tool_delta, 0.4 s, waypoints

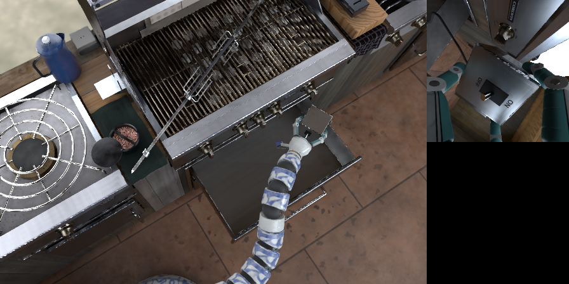R 414 1461 571, 53 27 80, 15 -96 23, 109, tips 0 -70 147, 54 24 148, -55 23 148. Camera 2313, 1 94 33, 100 -1 0

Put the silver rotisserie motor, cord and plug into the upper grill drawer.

R501504498498500500485t500538500i452480488m547481489
